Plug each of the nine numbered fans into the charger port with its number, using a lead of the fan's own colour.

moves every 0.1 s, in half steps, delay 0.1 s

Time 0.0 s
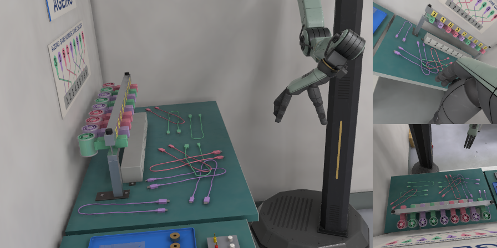C522 R583619548500600500406500535115t519487648i527625649m505626650r484626645e614576627

hold
B500500499
B500500495
B500500489
B500500484
B500500479
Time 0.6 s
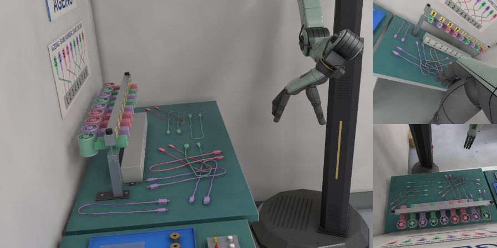C522 R581619549500600500407500537115t519487648i527625649m505626650r484626645e613576627

R498500501 B500500474
B500500470
B500500466
B500500461
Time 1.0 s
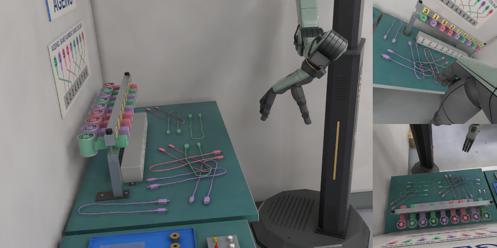C522 R570619554500600500410500544115t519487648i527625649m505626650r484626645e609576629

B500500456
B500500452
R499498503 B500500449
B500500446
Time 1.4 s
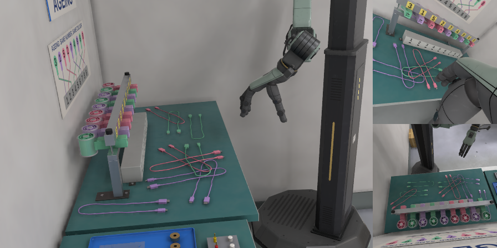C522 R553619563500600500417500555115t519487648i527625649m505626650r484626645e601576632

B500500443
R500500500 B500500440
B500500437
B500500435
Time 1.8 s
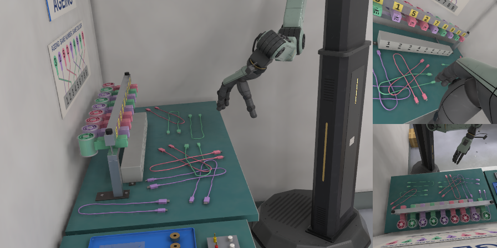C522 R532619579500600500427500569115t519487648i527625649m505626650r484626645e592576639

B500500433
B500500431
B500500430
B500500430
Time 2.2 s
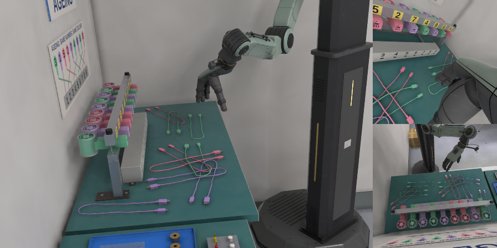C522 R512619602500600500443500582115t519487648i527625649m505626650r484626645e583576649

B500500430
B500500430
R501500502 B500500431
B500500431
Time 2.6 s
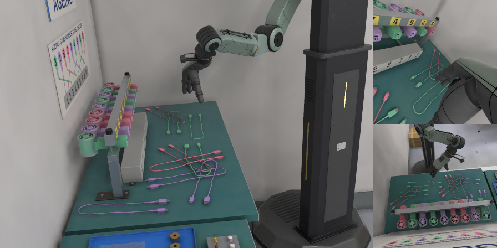C522 R497619630500600500462500592115t519487648i527625649m505626650r484626645e575576661

B500500432
B500500434
B500500436
B500500438
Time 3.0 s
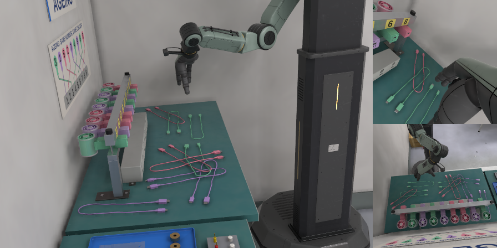C522 R488619660500600500482500598115t519487648i527625649m505626650r484626645e571577673

B500500441
B500500444
R499500498 B500500447
B500500450
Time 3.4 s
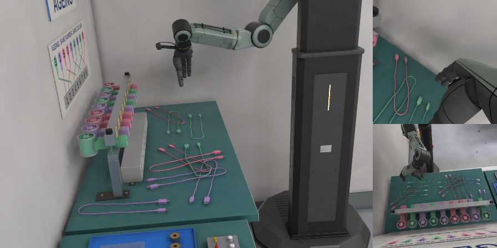C522 R485619687500600500500500600115t519487648i527625649m505626650r484626645e569577685

B500500454
B500500458
B500500463
B500500467
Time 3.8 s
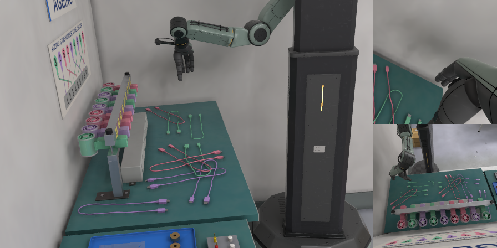C522 R486619708500600500514500599115t519487648i527625649m505626650r484626645e569576694

B500500472
R501500497 B500500477
B500500482
B500500487
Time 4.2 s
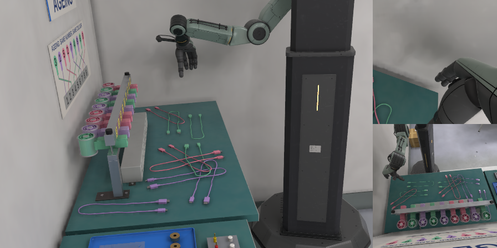C522 R488619721500600500523500597115t519487648i527625649m505626650r484626645e570576700

B500500492
B500500496
B496500499
B488500500
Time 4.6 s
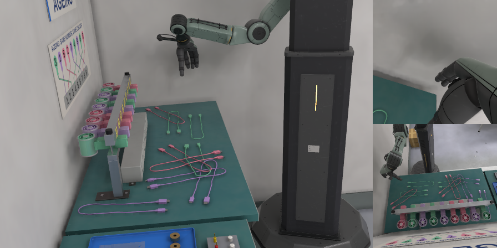C522 R489619725500600500526500597115t519487648i527625649m505626650r484626645e570576702

B480500501
B472500501
B465500500
B458500500
